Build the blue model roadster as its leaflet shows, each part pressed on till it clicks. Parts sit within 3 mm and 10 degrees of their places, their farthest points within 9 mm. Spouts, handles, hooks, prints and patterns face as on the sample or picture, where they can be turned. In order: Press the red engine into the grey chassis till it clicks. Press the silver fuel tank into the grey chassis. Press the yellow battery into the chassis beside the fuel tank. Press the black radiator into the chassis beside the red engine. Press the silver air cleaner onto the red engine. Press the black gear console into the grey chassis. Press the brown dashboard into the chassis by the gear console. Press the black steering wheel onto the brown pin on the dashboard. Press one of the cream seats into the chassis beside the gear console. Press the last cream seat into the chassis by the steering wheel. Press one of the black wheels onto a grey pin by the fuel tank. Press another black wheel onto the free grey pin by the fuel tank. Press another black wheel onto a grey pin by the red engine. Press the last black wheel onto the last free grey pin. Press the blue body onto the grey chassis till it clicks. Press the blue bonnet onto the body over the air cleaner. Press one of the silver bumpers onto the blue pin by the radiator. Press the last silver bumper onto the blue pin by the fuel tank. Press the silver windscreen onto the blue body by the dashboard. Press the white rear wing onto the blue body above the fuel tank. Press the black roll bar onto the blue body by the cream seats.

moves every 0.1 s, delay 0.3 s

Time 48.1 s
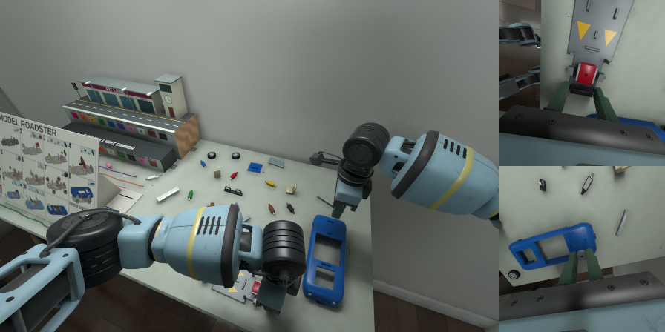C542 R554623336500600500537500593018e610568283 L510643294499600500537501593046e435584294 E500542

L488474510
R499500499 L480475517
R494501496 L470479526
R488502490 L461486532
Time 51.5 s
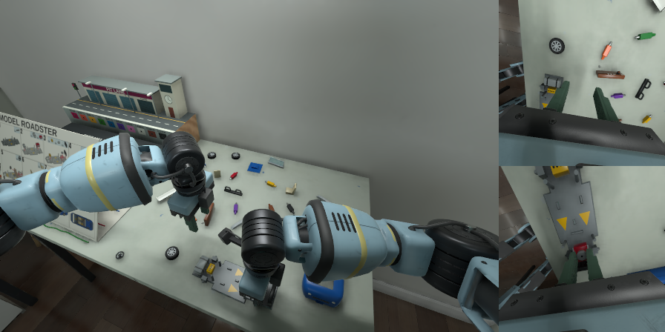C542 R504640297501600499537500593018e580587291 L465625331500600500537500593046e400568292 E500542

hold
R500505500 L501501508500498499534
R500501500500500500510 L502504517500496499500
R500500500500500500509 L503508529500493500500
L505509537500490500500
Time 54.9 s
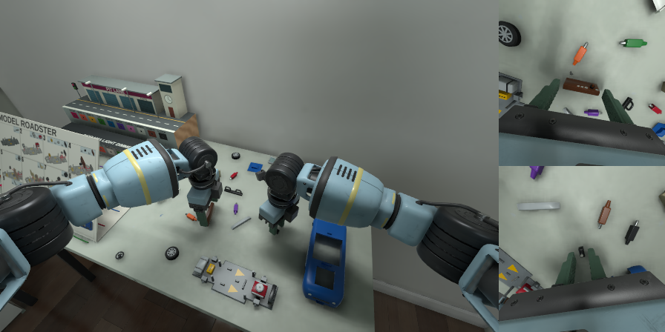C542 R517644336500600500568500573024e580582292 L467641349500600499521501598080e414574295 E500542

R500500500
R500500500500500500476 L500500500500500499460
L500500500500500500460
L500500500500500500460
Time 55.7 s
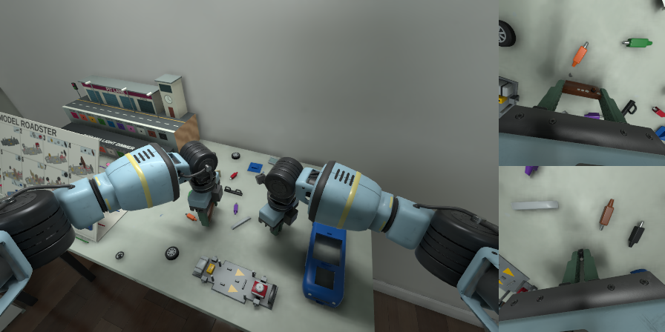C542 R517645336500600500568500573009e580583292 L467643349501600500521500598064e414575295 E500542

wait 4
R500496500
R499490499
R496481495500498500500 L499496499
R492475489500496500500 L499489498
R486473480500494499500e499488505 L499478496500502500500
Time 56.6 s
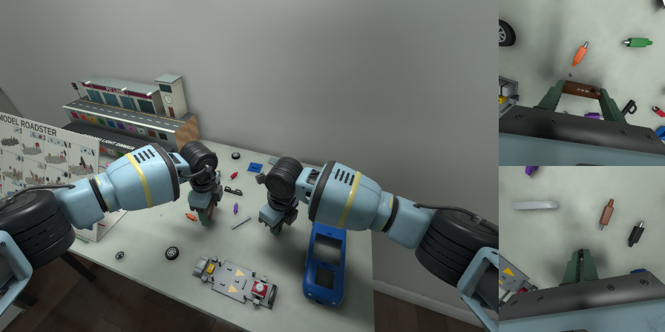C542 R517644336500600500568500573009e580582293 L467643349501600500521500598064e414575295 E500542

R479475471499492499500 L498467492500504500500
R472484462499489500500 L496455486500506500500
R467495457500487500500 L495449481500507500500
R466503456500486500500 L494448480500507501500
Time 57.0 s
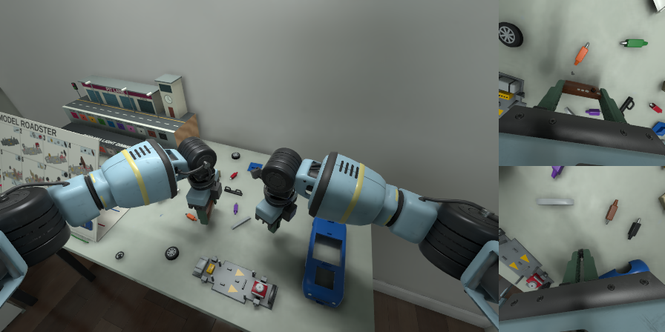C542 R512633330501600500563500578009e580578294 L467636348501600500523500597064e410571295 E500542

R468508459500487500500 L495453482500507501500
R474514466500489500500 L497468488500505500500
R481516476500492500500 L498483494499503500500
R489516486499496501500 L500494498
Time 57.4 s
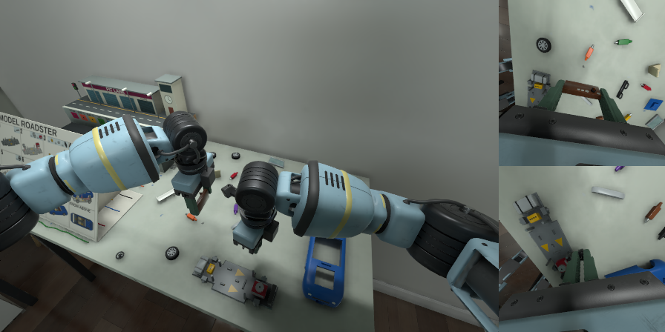C542 R500631314500600500548500588009e574580295 L465617341500600500532499595064e404564295 E500542

R495514494 L501498500
R499510499500499500500
R500505500
R500502500
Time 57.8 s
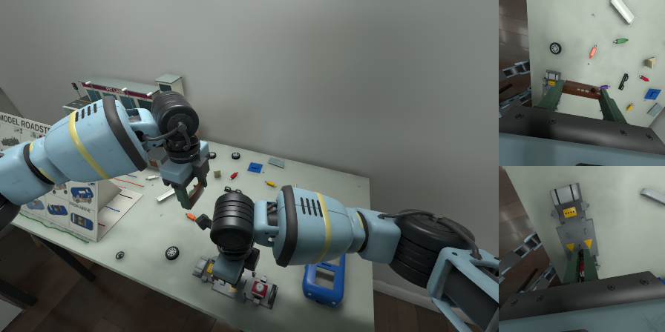C542 R491638302500600500537500593009e568586293 L464607337500600500537500593064e401559294 E500542

hold
hold
hold
hold
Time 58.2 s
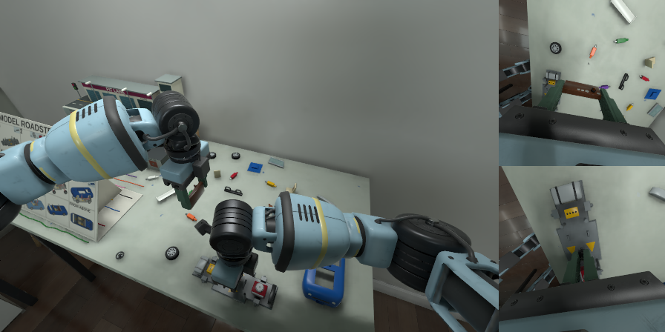C542 R491640302500600500536500593009e567586293 L464607337500600500537500593064e401559294 E500542

R500502500
R500504500500501501500
R500506500
R500506501
R500508501e500500501
R500509500
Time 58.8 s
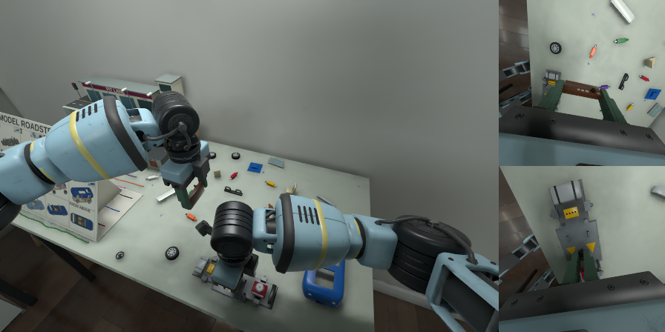C542 R491641302499600500537500593009e567587292 L464607337500600500537500593064e401559294 E500542

R500508500
R500508500
hold
hold
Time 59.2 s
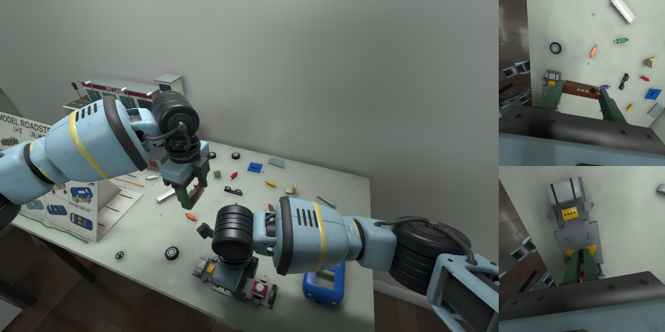C542 R491644302499600500537500593009e567587292 L464607337500600500537500593064e401559295 E500542

hold
hold
R500504500
R500501500500500500510
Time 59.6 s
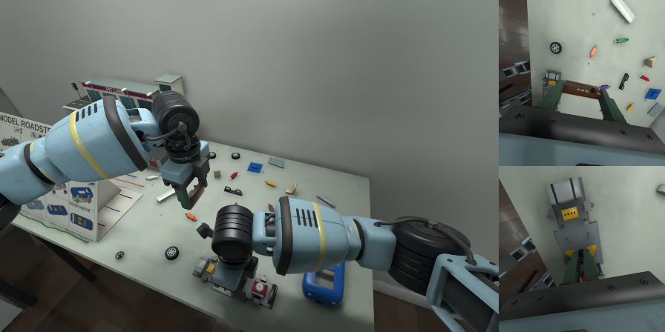C542 R490644302499600500537500593009e567587292 L464607337500600500537500593064e401559295 E500542

R500500500500500500509
hold
hold
hold
hold
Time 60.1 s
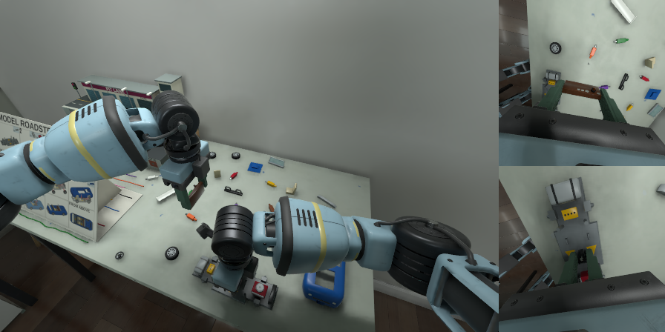C542 R491644301500600500537500593018e568587292 L464607337500600500537500593064e401559294 E500542

R500499500
R500496500
R501490500
R502481500
R505472502
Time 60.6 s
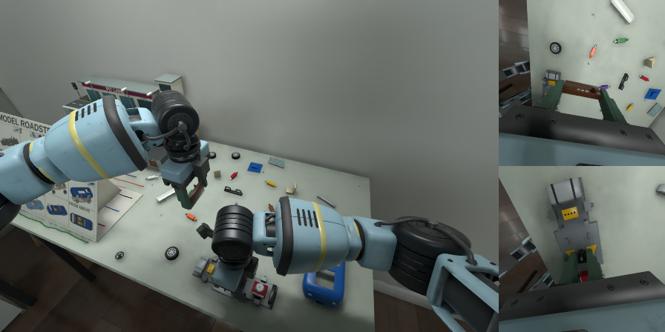C542 R491643302499600500537500593018e568587292 L464607337500600500537500593064e401559294 E500542

R514464505
R524461509
R536463514
R546467517 L501501499
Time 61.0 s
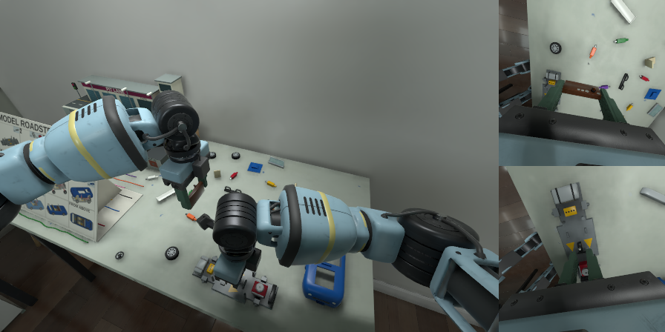C542 R494631303499600500537500593018e571582294 L464607337500600500537500593064e401559294 E500542

R552472520e545478494 L504503495
R555476521500500499500 L509507488
R555477521 L517513479
R550480519 L524520470
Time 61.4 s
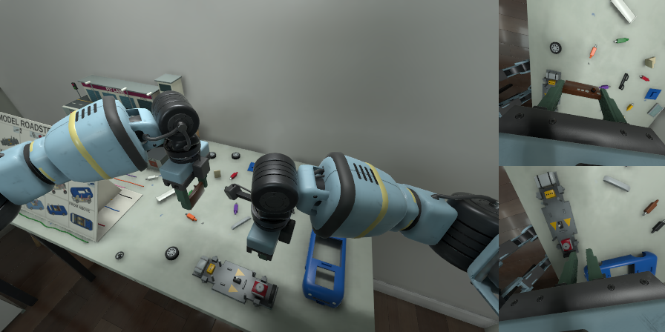C542 R513617310499600500537500593018e587573294 L465608336500600500537500593064e401560294 E500542

R536485514 L531525462
R520492508 L535528457
R508497503 L536529455
L534528456
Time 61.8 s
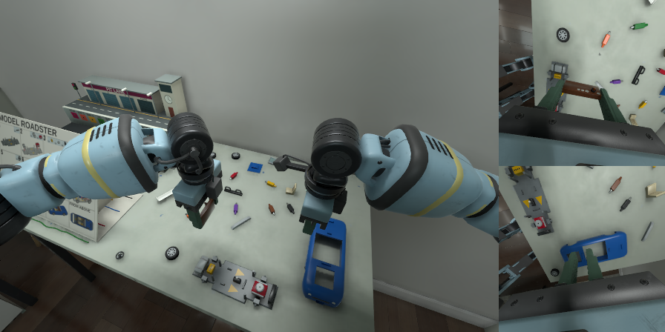C542 R533608319499600500537500593018e603567288 L475616324500600500537500593064e404565295 E500542

R500500500 L529525463
L523521472
L515517482
L508512491
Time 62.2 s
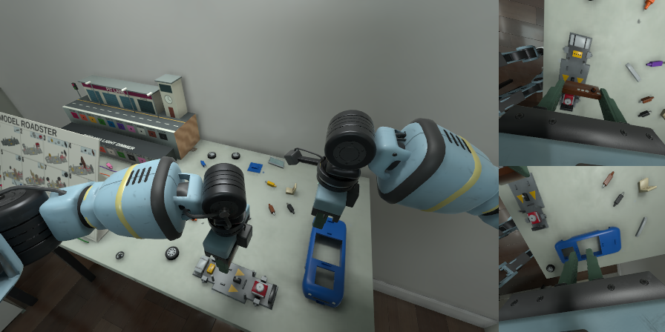C542 R536607319500600500537500593018e605566288 L489627307500600500537500593064e412572295 E500542

L503507497
L500504499
hold
hold
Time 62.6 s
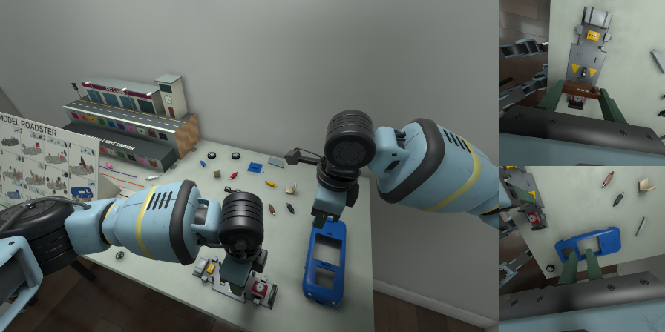C542 R536607319500600500537500593018e605566288 L494633300500600500537500593064e418578295 E500542

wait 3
L500503501
L501507501
L501512501500500501500
L500515501
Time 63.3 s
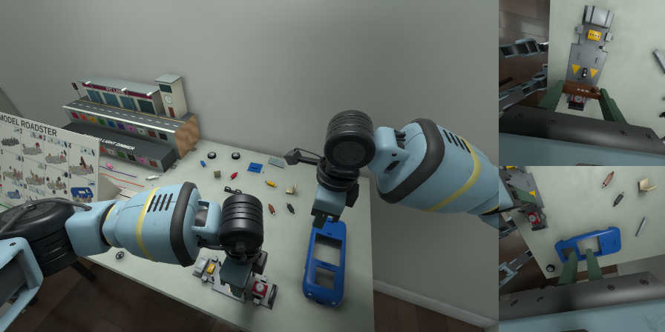C542 R536607319500600500537500593018e605566288 L494634300500600500537500593064e418579294 E500542

L500515500
L500513499
L500510500
L500508500
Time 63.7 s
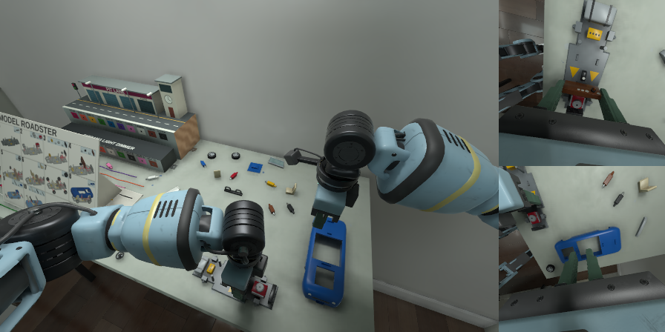C542 R536607319500600500537500593018e604566288 L494640300499600500537501593064e419581293 E500542

hold
L500508500
hold
hold
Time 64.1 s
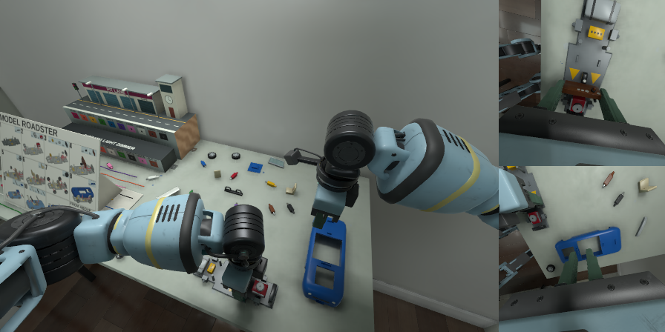C542 R536607320500600500537500593018e605566288 L495642301500600500537501593064e419582294 E500542

L500504500
L500500500500500500510
L500500500501500500509
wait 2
L500499500
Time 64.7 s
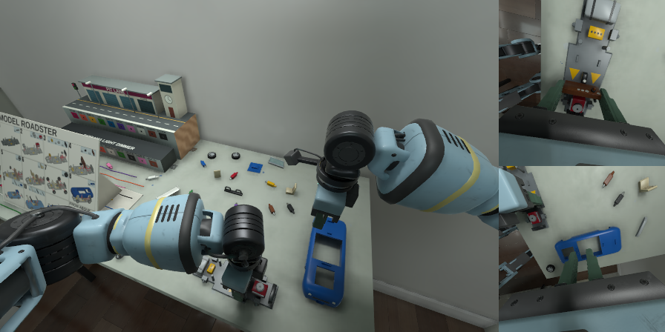C542 R536607319500600500537500593018e604566288 L494642300500600500537501593073e419582293 E500542

hold
L500499500
L500496500
L499490500
L496483501
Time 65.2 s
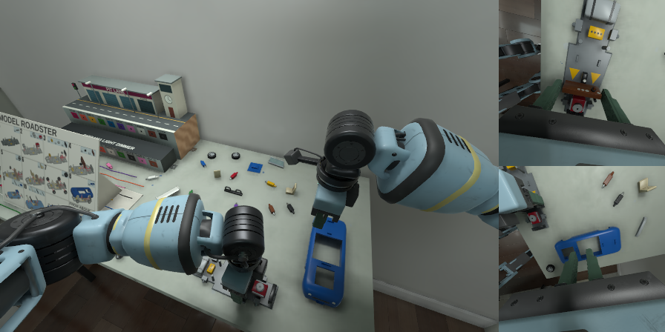C542 R536607319500600500537500593018e605566288 L494641300500600500537500593073e419582293 E500542

R499501499500500500540 L492477502499500500463
R495503497500500500540 L481476504499502500500
R490507494500500500540 L467477507500503500500
R480513490500500500538 L453484510500504500500
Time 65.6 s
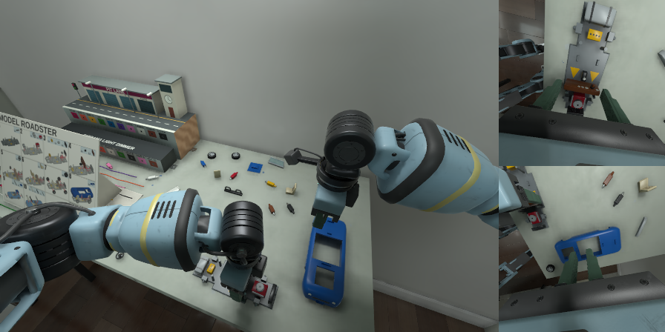C542 R536607319500600500537500593018e604566288 L493636300500600500537500593073e417578294 E500542

R471518485 L443491512500506500500
R465523480 L438496513500506500500
R461526478 L436499514500506500500
R459527477 L436501513499506501500
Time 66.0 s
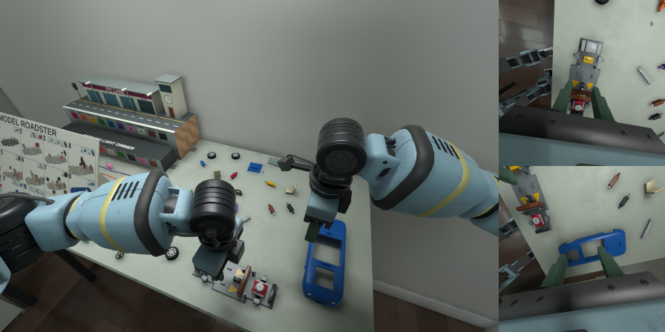C542 R529611316500600500537500593072e599570290 L477627304500600500542500591036e398572290 E500542

R459526477500499500500e466515507 L437502514500506501500
R462524479 L437505514500506500500
R467521482 L438508513500506500500
R477515487 L440511513500506500500
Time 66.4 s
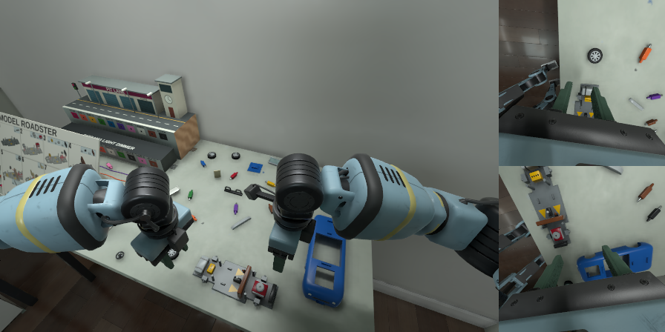C542 R512623306500600500537500593074e585578293 L449627310500600500550500587036e377567276 E500542

R489508493 L446513512500505500500
R496503497 L462510508500504500500
L479505504
L491502502500501501500
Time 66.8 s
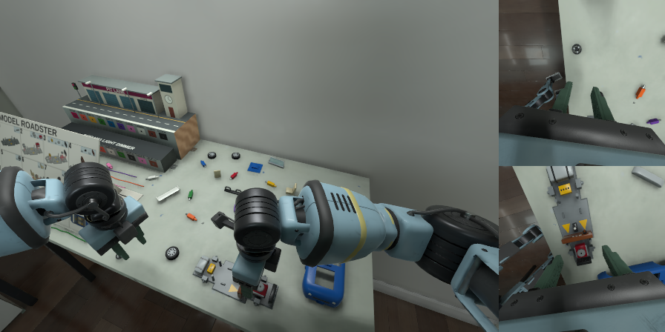C542 R500630299500600500536500593074e576582294 L422631315500600500557500582036e366564262 E500542

hold
hold
hold
hold
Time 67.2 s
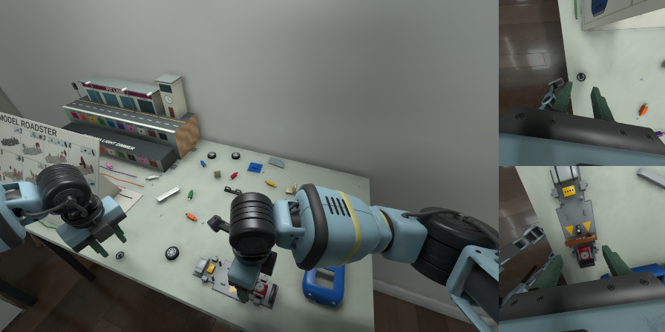C542 R499631298500600500536500593074e575583293 L413633317500600500560500580036e364563260 E500542

R500504501 L500507500
R500509501499500500500 L500514499
R500515501 L501521498
R500518501 L501524499500499500500e503505503
R500518501 L500521499
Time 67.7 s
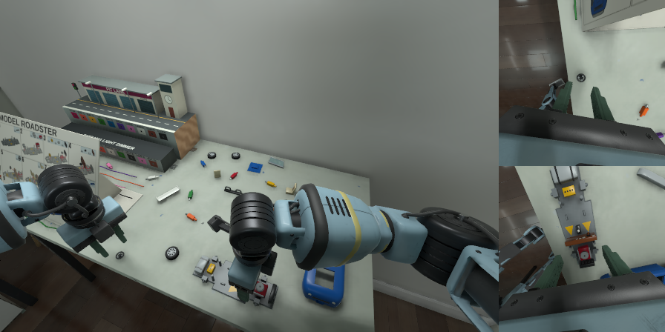C542 R499632298500600500536500593074e576583293 L413635317500600500560500580036e364565260 E500542

R500516501 L500515500
R500512500499500500500 L500509499
R500507500
hold
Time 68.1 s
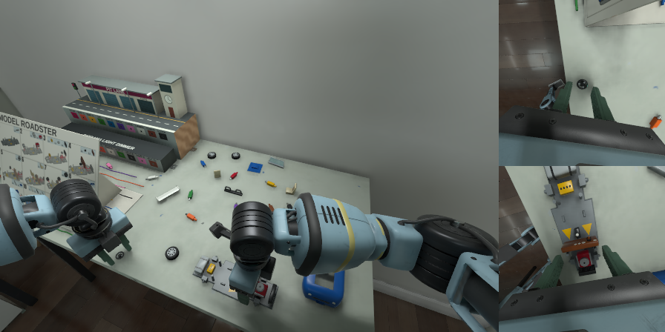C542 R499640299500600499536501593074e576587291 L413644316500600500559500581036e366567261 E500542

L500500500
R500500500500500500460 L500500500500500500464
R500500500500500500460
R500500500500500500460
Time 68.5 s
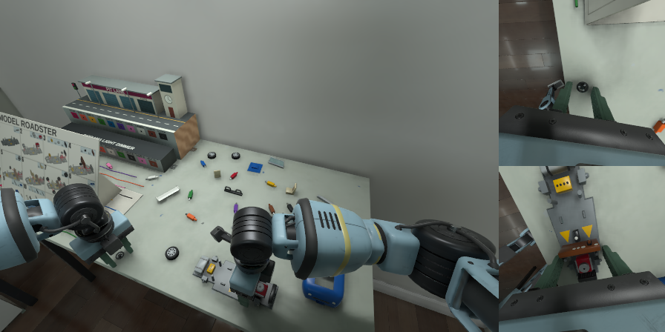C542 R499642299500600498536501593074e575587291 L413645316500600500559500580036e366567261 E500542

R500500500500500500460
R500500500500500500490
R500500500500500500490
R500500500500500500490
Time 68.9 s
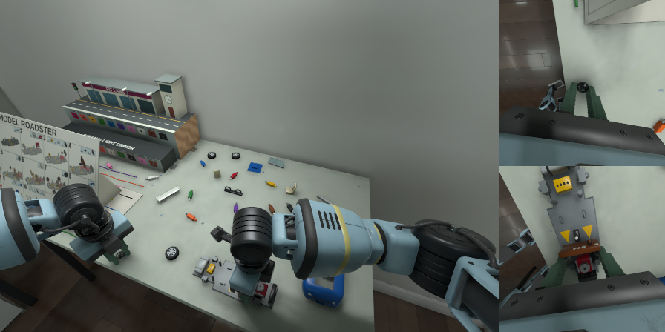C542 R499642299500600498536501593059e575587291 L413645316500600500559500580020e366567261 E500542

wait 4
L501496500
L502489500500500499500
L508479499499499496500
L517471498497498494500
L531468496494497489500
L544471495492496484500
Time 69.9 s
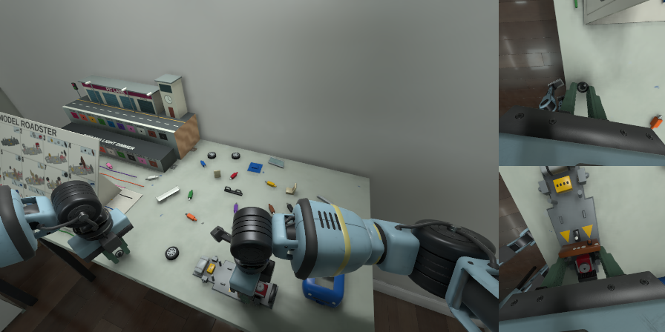C542 R499642299500600498536501593058e575587291 L415640316502600499559499581020e365566261 E500542

L557480494490494480500
L565489492488493477500
L569494492487493475500e517517516
L571497493486493474500e520521515
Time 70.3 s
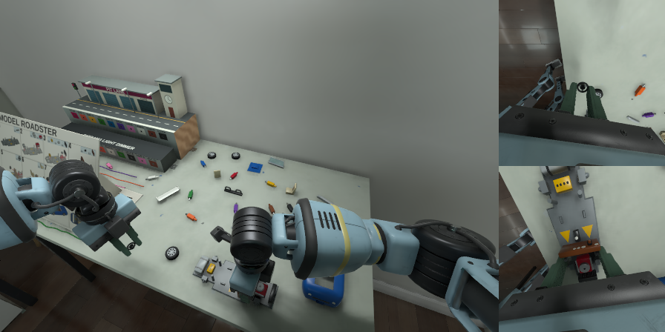C542 R499642299500600498536501593058e575587291 L434628314525596489552496585020e368566265 E500542

L569501493486494475500e523527514
L566503493487495477500e525530511
L557507493489495481500e524530508
L547510493492496486500e522526505
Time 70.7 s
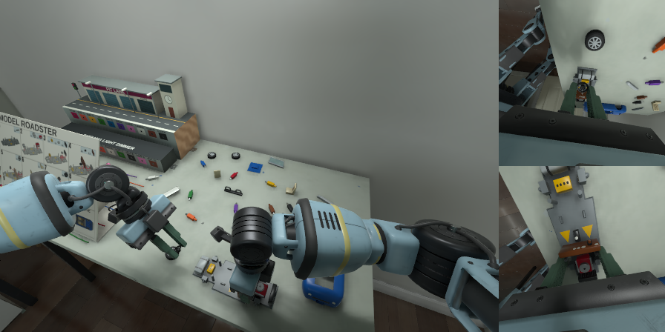C542 R499642299500600498536501593058e575588291 L460627312556580477543496590020e374572271 E500542

L536514492496498492500
L527513493499499496500
L516511495
L508507496
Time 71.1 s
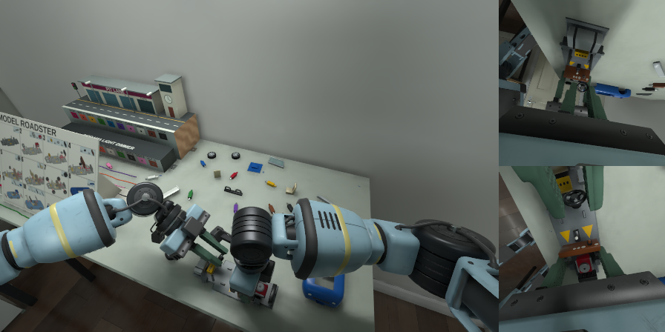C542 R499642299500600498536501593058e575587291 L486631308576558470537500593020e387586275 E500542

L503503498500500500500
hold
hold
hold
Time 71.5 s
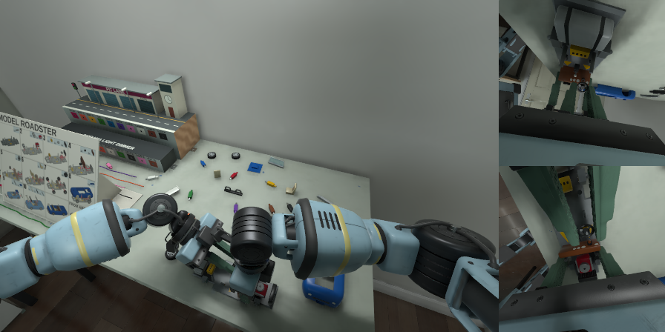C542 R499642299500600498536501593058e575587291 L490634306577557471536500593020e390589275 E500542

hold
L502501500501501500500
L504503500503502499500
L505504500503502499500
L505504499
L505505498501501500500
L506505497
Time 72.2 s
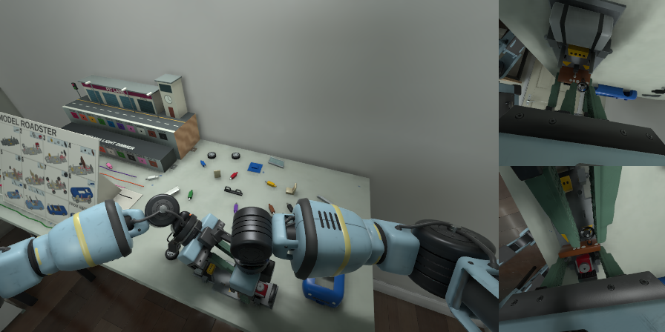C542 R499642299500600498536501593058e575587291 L492635306576557470538497592020e391590276 E500542

L507505497
L507506497
L507506498
L507507497
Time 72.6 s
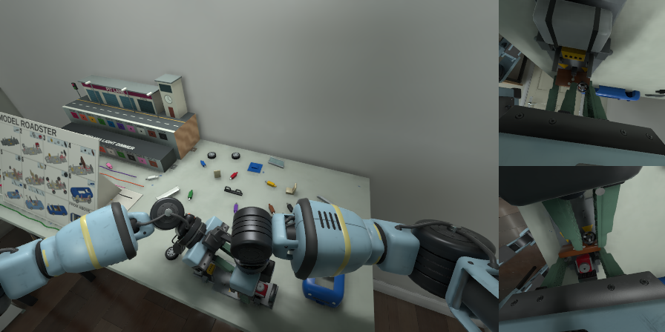C542 R499642299500600498536501593058e575587291 L494637305576558470539496592020e392591276 E500542

hold
hold
L502504499
L498501500500500500510
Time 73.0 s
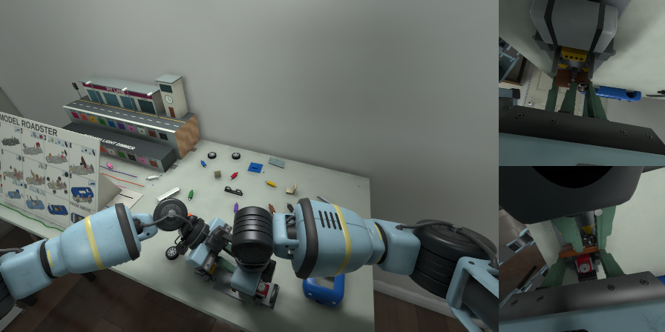C542 R500642299501600498537501593058e576587291 L495637305576557470539495592020e393591277 E500542

L498500500
hold
L499499501
hold
hold
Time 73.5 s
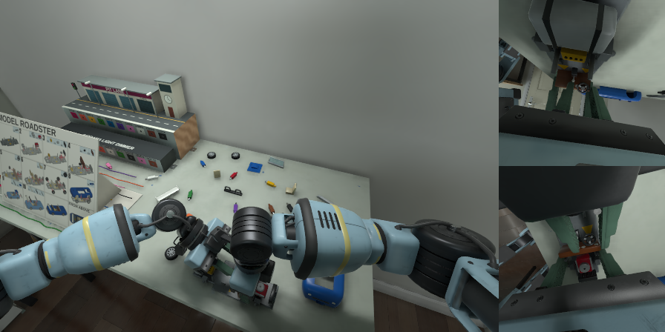C542 R499642299501600498536501593058e575587291 L494637305576557470539496592030e392591276 E500542

R500500500500501501513
L497498501
R500500500500500500500 L492495503
L486490506501500502500
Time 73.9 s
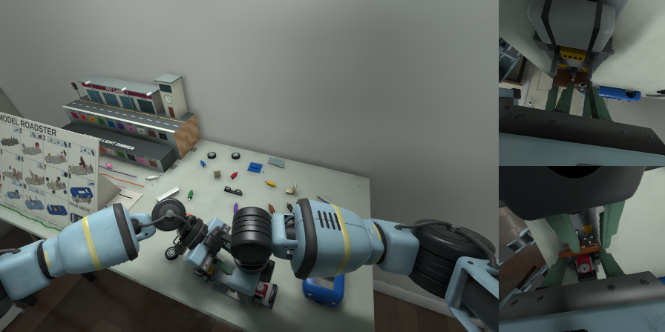C542 R499642299500600498537501593061e575587291 L494637305576557470539495592030e392591276 E500542

L480486509502501504508
R500496500 L473483514505502509500
R500491500 L468481519509503515500
R501484501501498500500 L465481523513505522500
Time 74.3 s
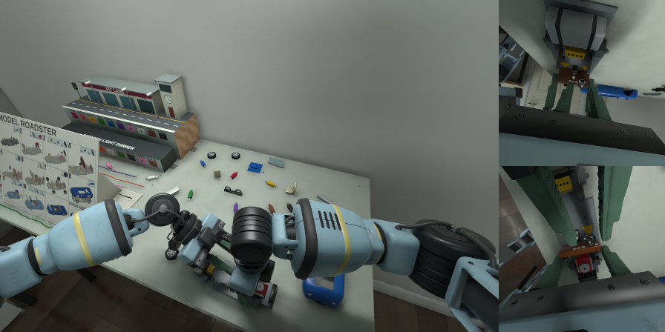C542 R499642299500600498537501593071e575587291 L488633308574560471540495592038e389587276 E500542

R502478503500496500467 L464481525516507527500
R504472509500491500500 L463480527516507530500
R506470515500485500500 L463479527516508530500e508460518
R509475521500477500500 L466480525514507528500
